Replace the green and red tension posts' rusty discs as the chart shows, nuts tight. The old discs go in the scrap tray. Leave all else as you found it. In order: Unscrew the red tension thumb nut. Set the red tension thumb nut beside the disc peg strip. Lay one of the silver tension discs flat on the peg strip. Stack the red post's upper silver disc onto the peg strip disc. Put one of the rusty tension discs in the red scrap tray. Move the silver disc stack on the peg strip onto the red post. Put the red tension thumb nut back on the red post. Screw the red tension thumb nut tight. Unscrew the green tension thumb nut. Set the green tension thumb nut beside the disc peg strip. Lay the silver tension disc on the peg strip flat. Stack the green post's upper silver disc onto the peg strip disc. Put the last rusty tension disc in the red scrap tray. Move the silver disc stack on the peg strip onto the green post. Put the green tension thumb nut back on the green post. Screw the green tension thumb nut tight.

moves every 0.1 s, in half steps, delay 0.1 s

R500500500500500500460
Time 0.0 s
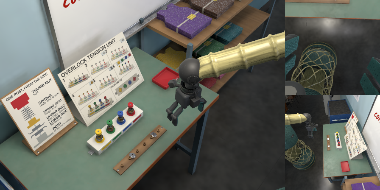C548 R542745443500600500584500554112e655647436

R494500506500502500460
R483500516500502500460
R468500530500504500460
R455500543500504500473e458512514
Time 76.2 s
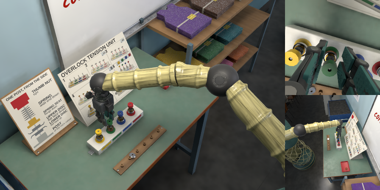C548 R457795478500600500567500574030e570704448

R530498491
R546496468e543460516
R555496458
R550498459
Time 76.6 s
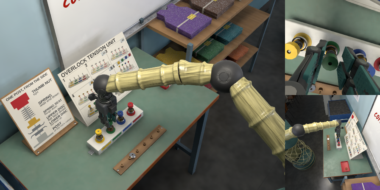C548 R463795474500600500567500574030e574701450

R529498469
R501498484
R474500509
R457502531
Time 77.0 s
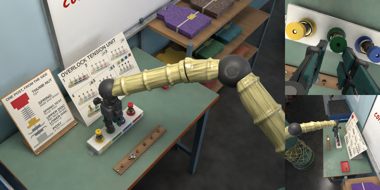C548 R467795469500600501567500574031e579694450

R448502540
R451502541e459554496
R476502530
R502502515
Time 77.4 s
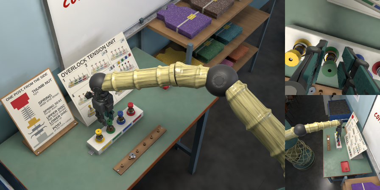C548 R457795478501600500567500574030e570704448

R528498490
R544498468
R552498460
R551498459e541458509
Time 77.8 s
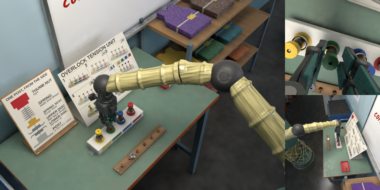C548 R463795474500600500567500574030e574700450

R526498470
R498500485
R476500511
R466500534
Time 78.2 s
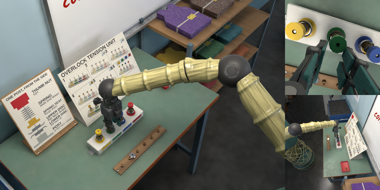C548 R467795469500600500567500574030e579695450

R475502528
R493502510
hold
R501496498500500500470
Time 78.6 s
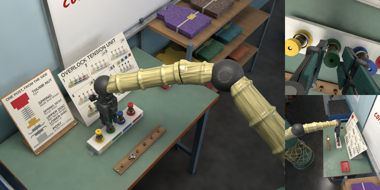C548 R463795474500600500567500574030e574699449

R500500500
hold
hold
R500500500500498500500
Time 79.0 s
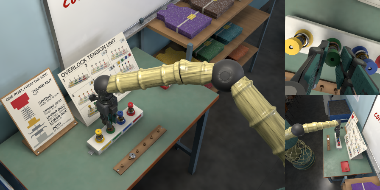C548 R463795473500600500567500574024e575699449

R500498500500484500500
R500494500500472500500
R500494500500480500500
hold
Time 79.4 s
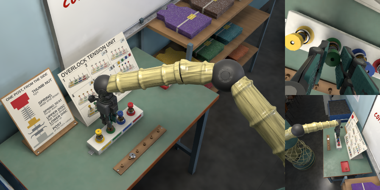C548 R463794473500600500557500582024e575700450

hold
R500488500502502501500e505498504
R500474500502504501500e508490500
R508464496500504500500
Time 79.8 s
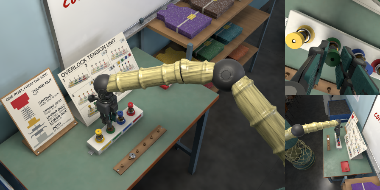C548 R463793473500600500556500583024e575700450

R518462491500504500500
R537474482500506500500
R556492476
R570510471498504499500
